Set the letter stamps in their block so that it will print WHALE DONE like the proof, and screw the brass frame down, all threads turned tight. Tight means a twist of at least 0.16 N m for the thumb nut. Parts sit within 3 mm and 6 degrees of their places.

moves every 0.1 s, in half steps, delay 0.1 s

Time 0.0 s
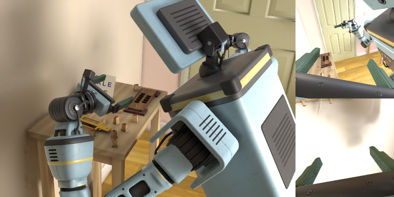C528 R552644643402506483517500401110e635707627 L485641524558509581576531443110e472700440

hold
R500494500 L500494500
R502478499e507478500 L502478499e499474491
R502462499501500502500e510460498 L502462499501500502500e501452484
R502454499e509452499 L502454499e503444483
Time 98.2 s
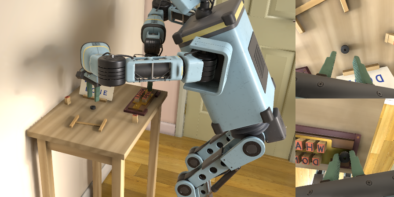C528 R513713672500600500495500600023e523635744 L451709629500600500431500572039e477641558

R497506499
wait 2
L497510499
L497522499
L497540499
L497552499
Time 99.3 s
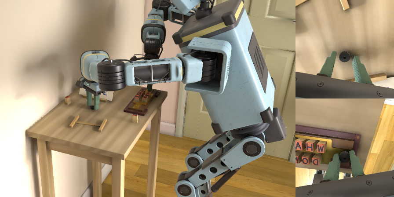C528 R513713672500600500495500600023e523635744 L451720629500600499431500572031e477646559

hold
L500500500500500500492
hold
hold
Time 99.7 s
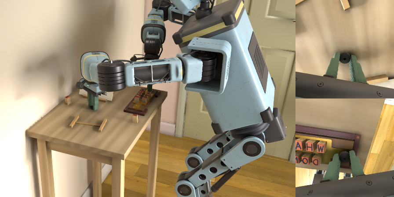C528 R513713672500600500495500600023e523635744 L451720629500600499431500572023e477647559

hold
L498498501500500500495
L498486501
L500468500
L500444500
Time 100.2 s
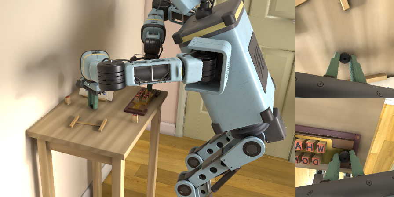C528 R513713672500600500495500600023e523635744 L451718629500600499431500572023e477646559

L502428499501500502500
L517438500505500507500
L539462502510498513500e512476470
L568484503513498523500e517484452
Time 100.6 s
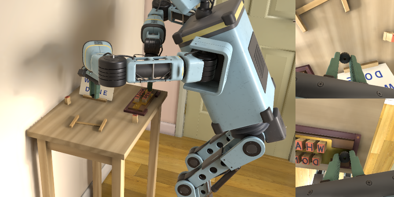C528 R513713672500600500495500600023e523635744 L454705629496600502431496572023e477640556

L595496505516498528500e517496457
L616502505512498519500e510504477
L628500507506496504500e499502503
L629504505494496485500e488498529
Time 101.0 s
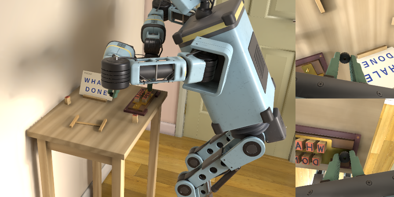C528 R513713672500600500495500600023e523636745 L475703630480597511431478569023e481639548

L618506505484496472500e480498553
L590512505482498471500e480504553
L559522502487500477500e488514539
L530524501492500486500
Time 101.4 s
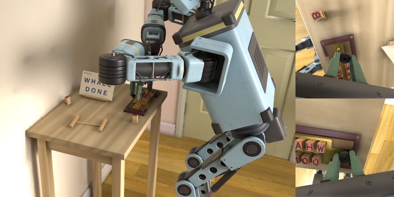C528 R513713672500600500495500600023e523636744 L498705631496600501428496569023e477639556

L511524500
L500518500
hold
hold
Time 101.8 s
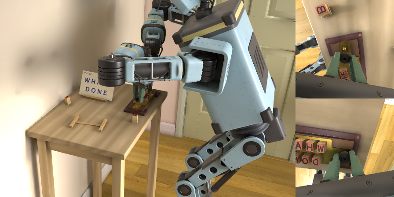C528 R513713672500600500495500600023e523635744 L500709631500600499427500569023e476642559

hold
L499500496
L495502493
L494504491
L494506491
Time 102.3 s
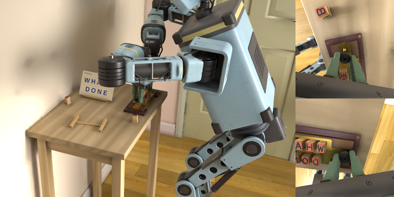C528 R513713672500600500495500600023e523635744 L500710630500600499428500569023e477642558

L494506491
L494506491501500497500
L496506495
L497508499500500500500
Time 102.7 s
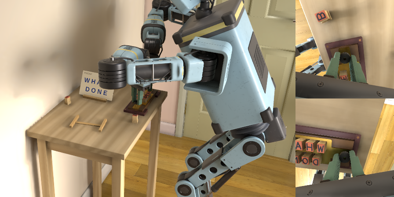C528 R513713672500600500495500600023e523635744 L499711628501600500427501569023e477643556

L500510500
L500512500
L499512498
L497510499
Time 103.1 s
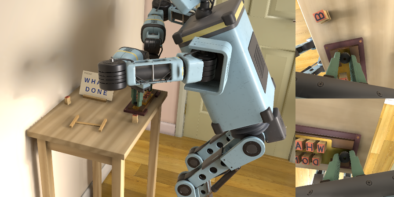C528 R513713672500600500495500600023e523635744 L499713628500600500428501569023e477644556

hold
L500504500
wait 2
R497506497498550501490 L499504498500550500490e500494500
R497508497498600501500 L499504498501598502500
